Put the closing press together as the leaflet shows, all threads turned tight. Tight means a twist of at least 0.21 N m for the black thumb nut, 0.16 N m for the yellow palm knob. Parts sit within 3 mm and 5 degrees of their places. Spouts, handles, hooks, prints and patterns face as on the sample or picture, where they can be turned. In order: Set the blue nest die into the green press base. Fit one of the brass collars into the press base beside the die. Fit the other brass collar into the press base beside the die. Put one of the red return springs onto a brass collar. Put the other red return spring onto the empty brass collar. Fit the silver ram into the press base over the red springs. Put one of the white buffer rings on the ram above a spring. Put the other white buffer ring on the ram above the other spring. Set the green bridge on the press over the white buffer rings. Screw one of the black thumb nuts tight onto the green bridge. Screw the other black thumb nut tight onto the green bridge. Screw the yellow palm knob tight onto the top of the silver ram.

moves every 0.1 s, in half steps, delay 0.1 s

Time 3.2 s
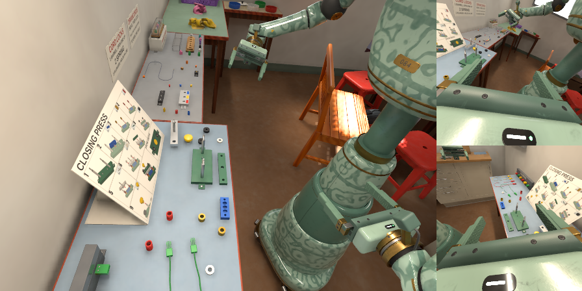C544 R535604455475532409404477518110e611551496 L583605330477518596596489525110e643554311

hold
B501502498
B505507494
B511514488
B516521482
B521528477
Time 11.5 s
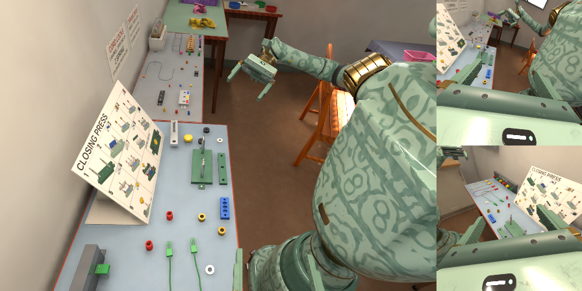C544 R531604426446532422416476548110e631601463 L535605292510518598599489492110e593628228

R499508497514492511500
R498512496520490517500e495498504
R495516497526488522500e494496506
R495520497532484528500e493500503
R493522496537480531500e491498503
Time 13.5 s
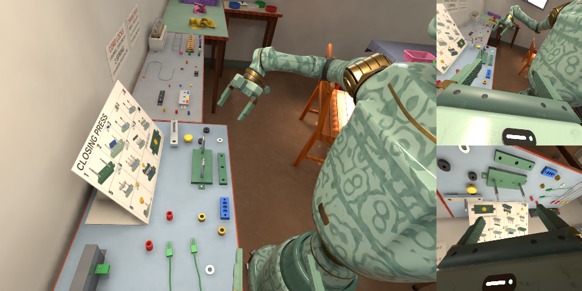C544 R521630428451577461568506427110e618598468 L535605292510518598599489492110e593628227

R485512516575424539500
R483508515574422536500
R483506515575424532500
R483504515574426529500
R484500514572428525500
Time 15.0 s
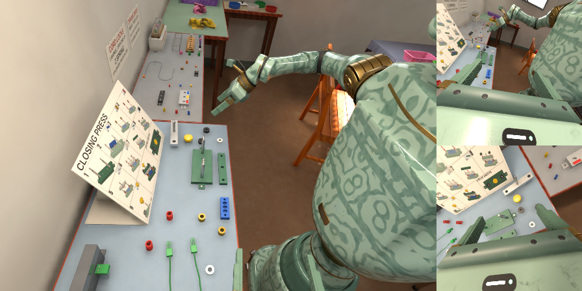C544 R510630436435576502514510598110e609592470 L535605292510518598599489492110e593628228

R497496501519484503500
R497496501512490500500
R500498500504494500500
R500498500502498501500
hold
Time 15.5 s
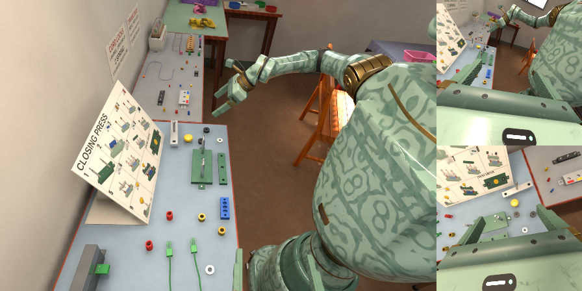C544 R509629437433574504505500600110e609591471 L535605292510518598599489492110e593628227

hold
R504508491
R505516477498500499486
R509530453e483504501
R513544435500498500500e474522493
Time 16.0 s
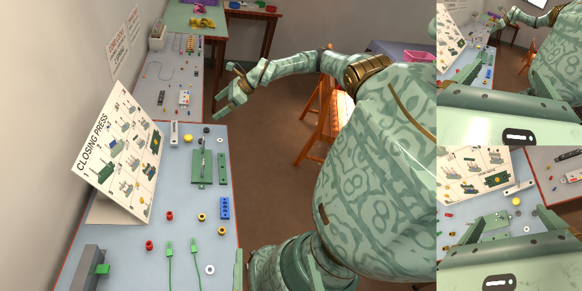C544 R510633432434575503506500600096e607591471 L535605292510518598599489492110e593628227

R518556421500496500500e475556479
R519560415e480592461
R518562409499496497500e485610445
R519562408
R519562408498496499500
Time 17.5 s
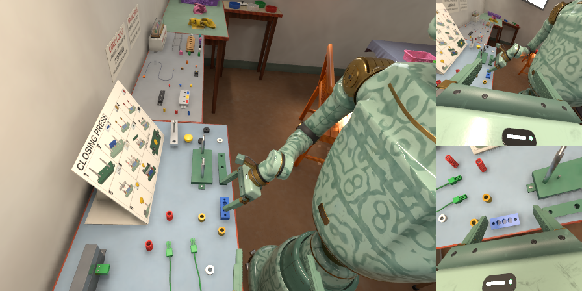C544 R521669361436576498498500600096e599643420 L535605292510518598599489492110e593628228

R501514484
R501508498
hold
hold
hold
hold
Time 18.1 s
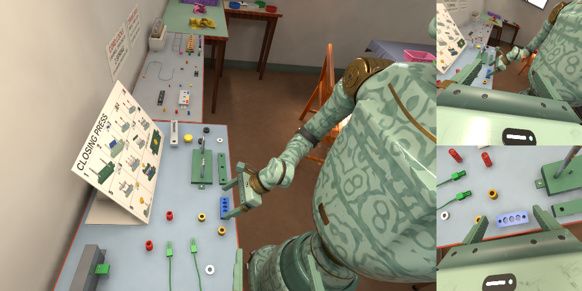C544 R522671359436576498497501600096e599643419 L535605292510518598599489492110e593628228

R500510500
R500522500498500499500
R500534500
R499538502
R500532500
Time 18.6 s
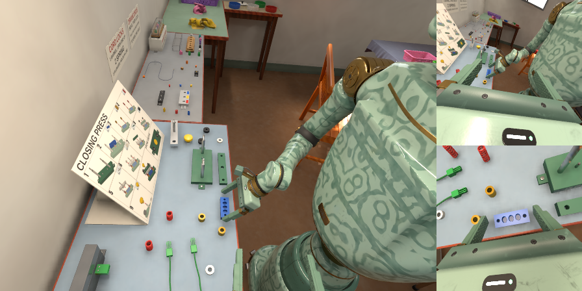C544 R521678359436577497497501600096e599643420 L535605292510518598599489492110e593628228

R502518501
R502508501
hold
hold
R500500500500500500478
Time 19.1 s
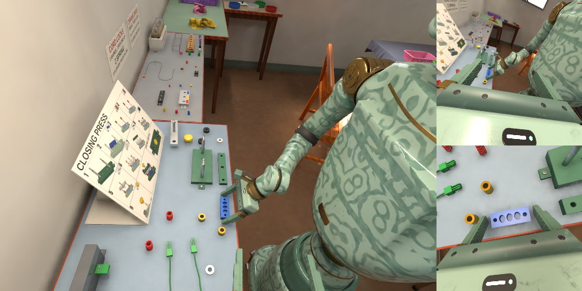C544 R521680359436577497497501600096e599642420 L535605292510518598599489492110e593628228

hold
hold
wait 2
R500500500498500499495
hold
hold
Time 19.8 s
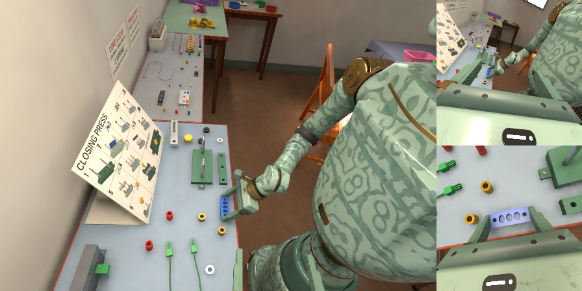C544 R521680359436577497497502600078e599642420 L535605292510518598599489492110e593628228

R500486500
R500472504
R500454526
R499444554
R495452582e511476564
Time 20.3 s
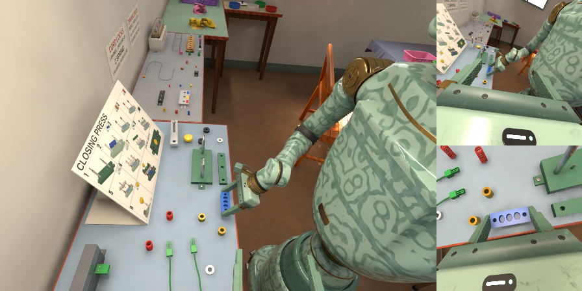C544 R521672365436577497497502600078e599641424 L535605292510517598599489492110e593628228

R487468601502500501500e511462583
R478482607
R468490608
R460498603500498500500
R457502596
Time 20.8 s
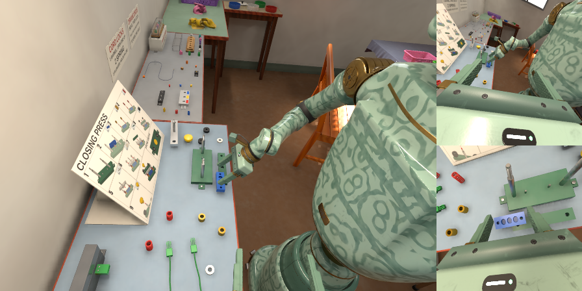C544 R515668391436577496496502600073e599628447 L535605292510518598599489492110e593628227

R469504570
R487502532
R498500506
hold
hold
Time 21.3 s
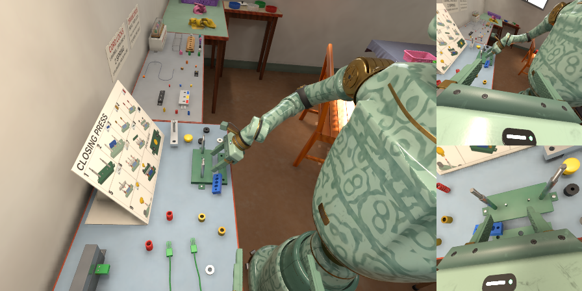C544 R510668400436577496496502600073e598622453 L535605292510518598599489492110e593628227

R500500500
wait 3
R502500494500502496500
R501500484501502487523
R501500469504506476500
R500500460505508470500
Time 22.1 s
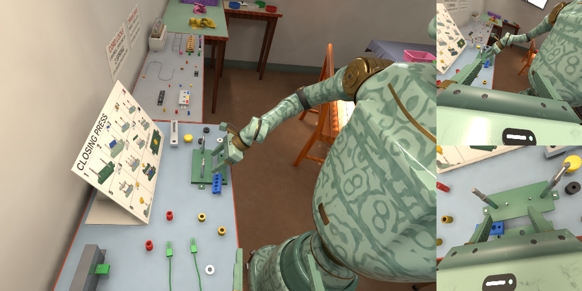C544 R510669398441581498498501600096e594625449 L535605292510518598599489492110e593628227

R502498453506508466500
R503500452505508463500
R501502451503508466500
R499506457502506471500
R501510472503504481500
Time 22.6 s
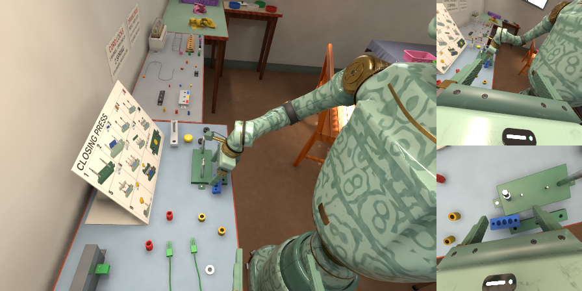C544 R511669386468595504504497600096e578632432 L535605292510518598599489492110e593628227

R502512489501502491500
R501508498499500497500
hold
hold
hold
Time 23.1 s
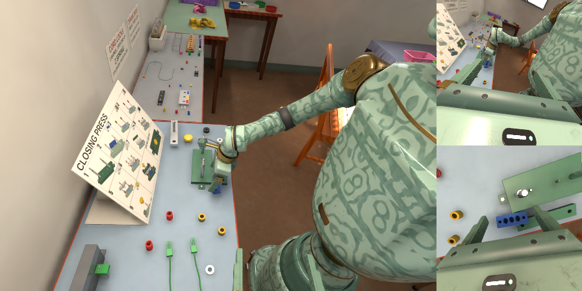C544 R511671383474597505505496600096e576632430 L535605292510518598599489492110e593628227

hold
R507508500503500499500
R513520499506500499500
R517530499506502499500
R518534502504502500500
R515528503
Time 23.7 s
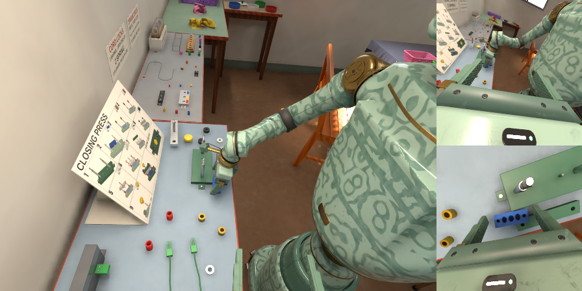C544 R514676383475596509506492600096e579633429 L535605292510518598599489492110e593628227

R511518502503500499500
hold
R501502498500500500500
hold
R502500501500500500478
hold
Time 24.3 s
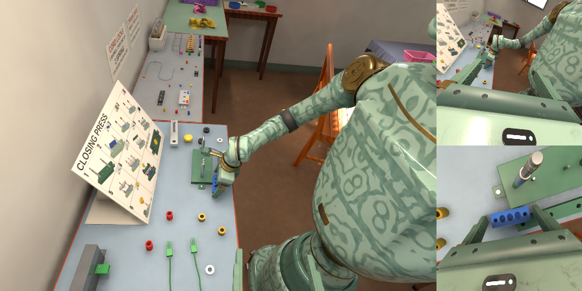C544 R515679383475596510506491599096e580634429 L535605292510518598599489492110e593628227

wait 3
R500500500500500500495
hold
hold
R500486500
R500470500e499502497
R500458500
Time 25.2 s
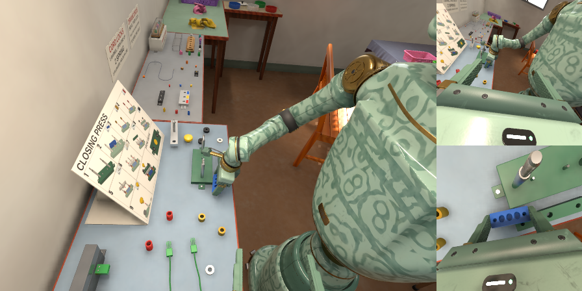C544 R515677383475596510506491599078e579634429 L535605292510518598599489492110e593628227

R500454500
R495454504500498504500
R491460511498498511500
R486472534496496521500
R480482554495492530500
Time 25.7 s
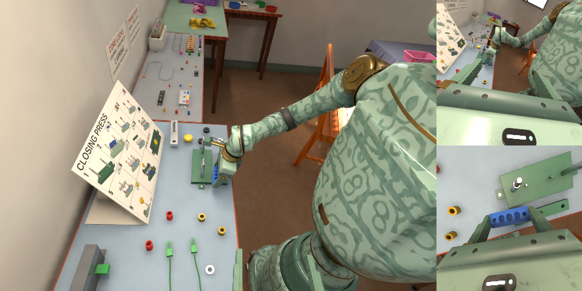C544 R513666385470595508505493600078e580632433 L535605292510517598599489492110e593628227

R480494568493490536500
R485506571492490538500
R488514566492490538500
R491518558493492533500e566460557
R496518540496494521500e545476529
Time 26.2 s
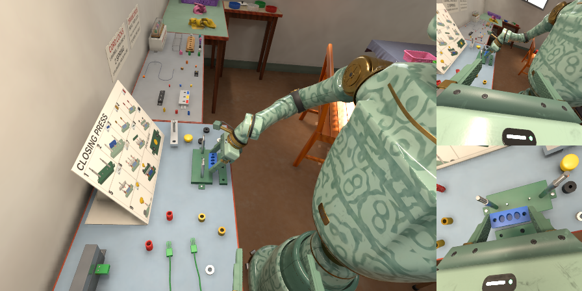C544 R509667402442581499498500600078e596621453 L535605292510518598599489492110e593628227

R500518519498496511500e524492511
R500512504e509500501
Re503502499
hold
hold
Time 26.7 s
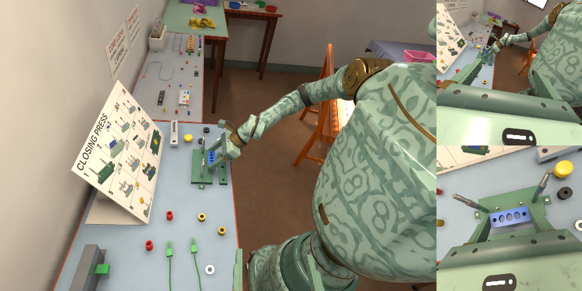C544 R508670406436577497496501600078e599620454 L535605292510518598599489492110e593628227

hold
R488500500501502498500
R477504499500502496500
R467506500501502491500
R464508501501502491500
R472506499500502493500
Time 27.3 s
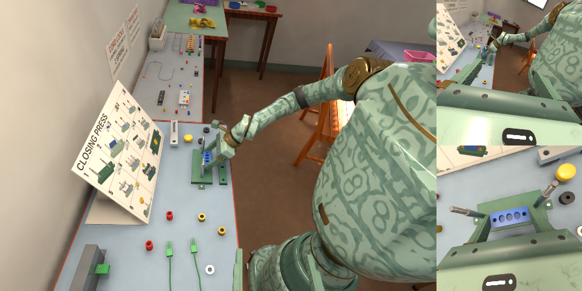C544 R502672406440580498498501600078e593622451 L535605292510518598599489492110e593628228

R486506500
R496504500
hold
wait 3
R502502501
R502506501500498500500
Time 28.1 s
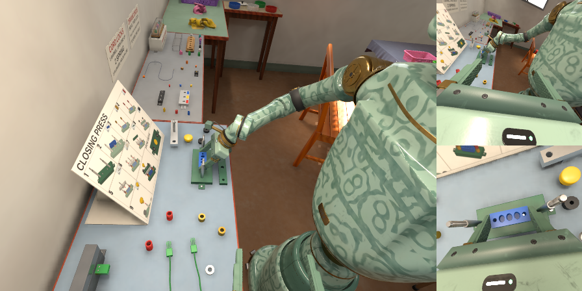C544 R500673405441581498498501600078e591623450 L535605292510518598599489492110e593628227

R501512498
R500516500
R501518498
R503518499
hold
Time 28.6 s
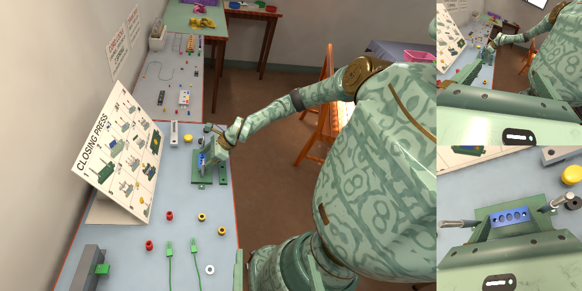C544 R500676405440580498497501600078e591624449 L535605292510518598599489492110e593628228

hold
hold
R500500500500500500500
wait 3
R500500500500500500510
R500500500500500500506
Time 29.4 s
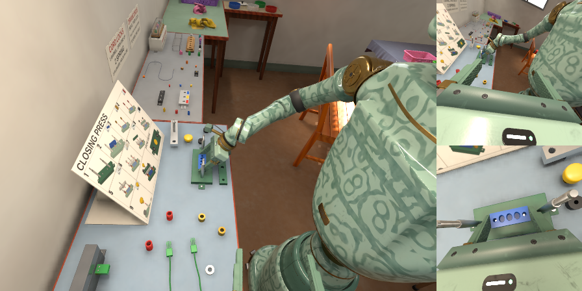C544 R500676405440580498497500600081e591624449 L535605292510518598599489492110e593628228

hold
R512498500498500499500
R524494499
R536486499
R539482502
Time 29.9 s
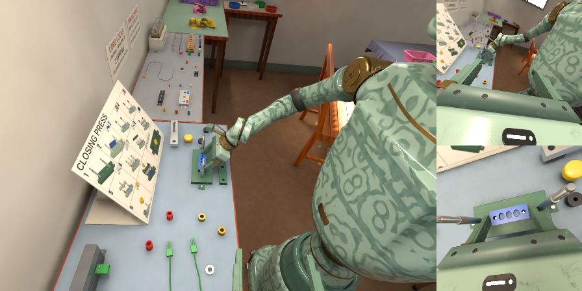C544 R503675405441581498498501600084e594622451 L535605292510518598599489492110e593628227

R537482495501498498500
R528484482500494500460
R523484450500488500460
R523480417499482502460
R519478396501478503487e487538461
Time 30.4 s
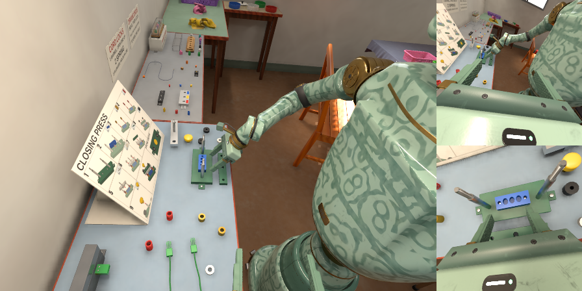C544 R511671399441581494492501600044e596622451 L535605293510518598599489492110e593628227

R519478389500474504500e484542451
R518478383498474503500e480540446
R518478383498474503500e475538443
R515484384498472503500e471536438
R515490384499472502500
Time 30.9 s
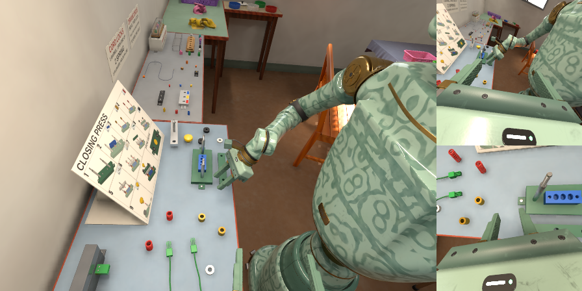C544 R516665369441578480469501595041e590633437 L535605292510518598599489492110e593628228

R513498384499474502500
R510508388496474502500
R509518406496478502500
R506524425498484503500
R504524453499490502500
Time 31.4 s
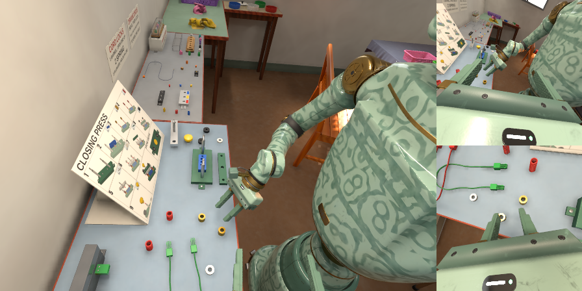C544 R519667342445577467449501586041e583639422 L535605292510518598599489492110e593628227

R504520479e503504488
R502510497498498499500e506502499
R502504501
hold
hold
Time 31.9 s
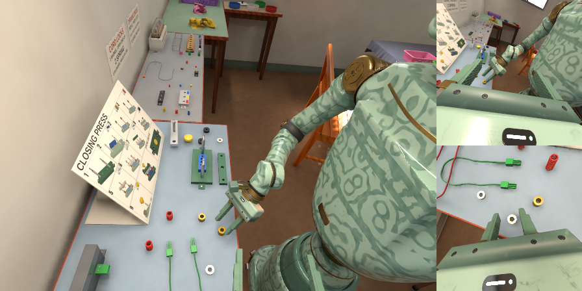C544 R519670337446576464446501584041e583639420 L535605292510518598599489492110e593628227

hold
R499512502
R497524501
R498538499
R500544500
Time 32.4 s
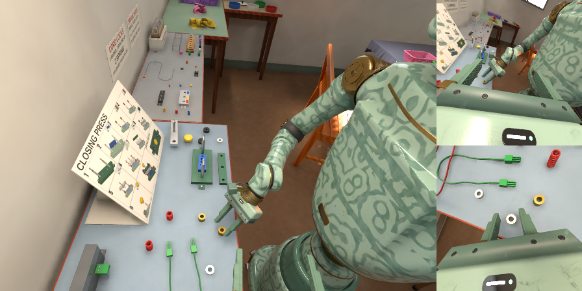C544 R519675337446576465446501584041e584639420 L535605292510518598599489492110e593628227

R502534501
R502520501
R500508500
hold
R500500500
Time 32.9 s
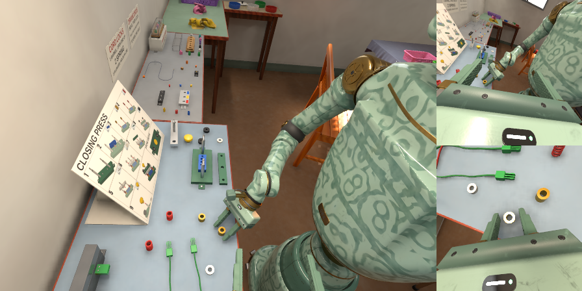C544 R519680337446576464446501584041e584639420 L535605292510518598599489492110e593628227

R500500500500500500478
hold
hold
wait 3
R502486501
R500468504500502500500
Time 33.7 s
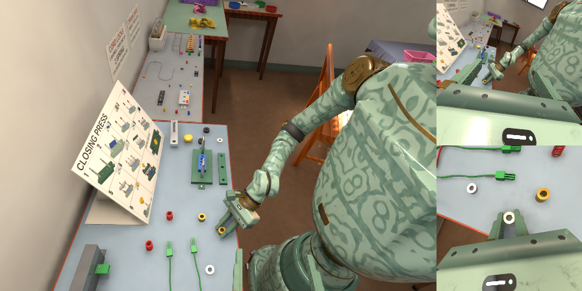C544 R519680337446576465446501584021e584639421 L535605292510518598599489492110e593628227

R489446521502508501500
R476430541502514501500e497494512
R464422563500520500500e495492518
R458426576500524500500
R456430583500528500500
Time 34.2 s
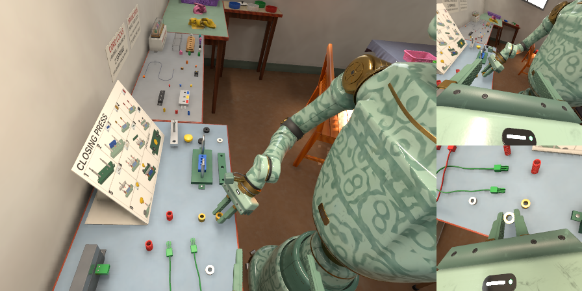C544 R514664347442576471456501590021e582637424 L535605292510517598599489492110e593628228

R453432588500528500500
R455438592500528500500
R460446598502528501500e493482529
R472462603502528501500e506482535
R481478604500526500500e517480544
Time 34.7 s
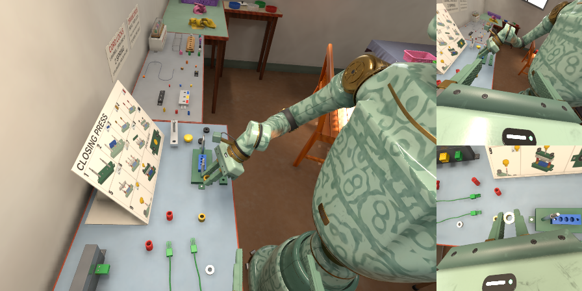C544 R502649371437576486479501598021e580632433 L535605292510518598599489492110e593628227

R489494595500522500500
R495504578502518501500
R498512547502512501500
R500514519
R500510504
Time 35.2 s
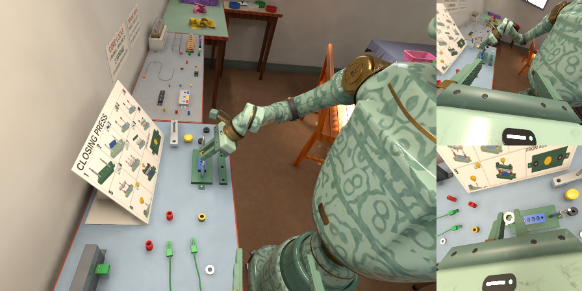C544 R500649390436576496495501600021e585629441 L535605292510518598599489492110e593628227

hold
hold
hold
hold
R503504499
R506512499
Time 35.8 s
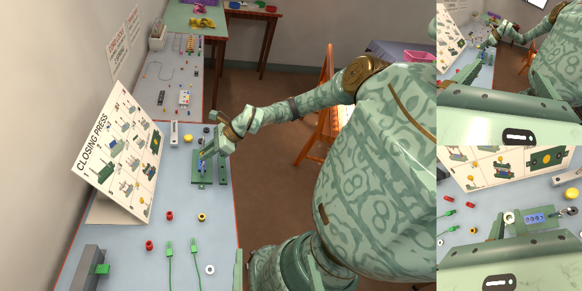C544 R500650390436576496495501600021e585629441 L535605292510518598599489492110e593628227

R506520499
R503524499
R500522500
R500514500
R501506498
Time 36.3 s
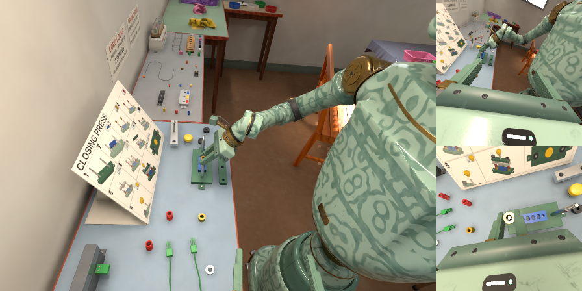C544 R500655390436576496495501600021e587629441 L535605292510518598599489492110e593628227

hold
hold
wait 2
R501504503
R501510503
R500518500
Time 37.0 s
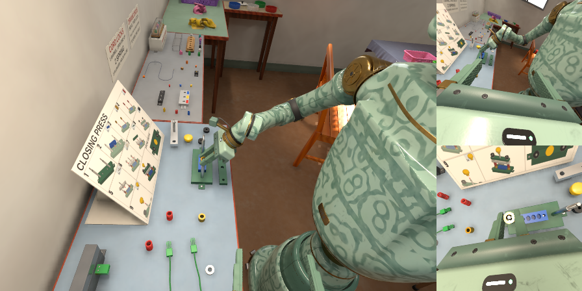C544 R500657390436576496495501600021e588629441 L535605292510518598599489492110e593628227

R501524498
R501534498e513510491
R502542501500500500497
R502550501
R501554498
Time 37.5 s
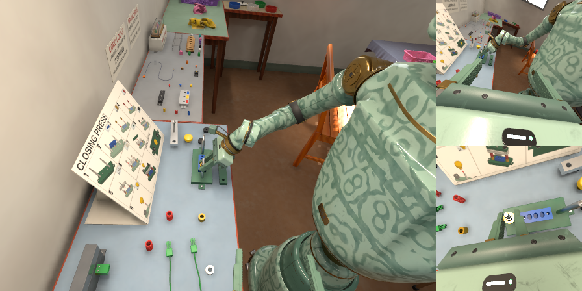C544 R500667390436576496495501600021e590631440 L535605292510518598599489492110e593628227

R501552498
R503542499
R503528499
R503516499
R503506499
